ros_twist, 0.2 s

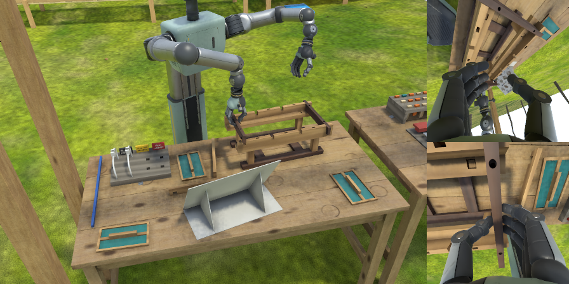R 418 -9 234, -2 -5 -100, -34 -94 5, 10, tips 0 -14 144, 23 13 146, 0 13 146, -23 13 146. L 449 405 378, 30 -50 -81, 95 9 30, 33, tips 0 27 145, 23 -25 146, 0 -24 146, -23 -25 147. Base. Camera 1688 -946 1251, -69 43 -59, 56 82 -6

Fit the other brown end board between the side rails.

right_twist: {linear: {x: 0.005, y: 0.001, z: -0.018}, angular: {x: 0.00, y: 0.00, z: 0.00}}
right_gripper: {position: 0.000}
right_thumb: {thumb_x: 0.000, thumb_y: 0.000, thumb_z: 0.000}
right_index: {index_x: 0.000, index_y: 0.000, index_z: 0.000}
right_middle: {middle_x: 0.000, middle_y: 0.000, middle_z: 0.000}
right_ring: {ring_x: 0.000, ring_y: 0.000, ring_z: 0.000}
left_twist: {linear: {x: 0.000, y: 0.000, z: 0.000}, angular: {x: 0.00, y: 0.00, z: 0.00}}
left_gripper: {position: 0.034}
left_thumb: {thumb_x: 0.000, thumb_y: 0.000, thumb_z: 0.000}
left_index: {index_x: 0.000, index_y: 0.000, index_z: 0.000}
left_middle: {middle_x: 0.000, middle_y: 0.000, middle_z: 0.000}
left_ring: {ring_x: 0.000, ring_y: 0.000, ring_z: 0.000}
cmd_vel: {linear: {x: 0.000, y: 0.000}, angular: {z: 0.00}}
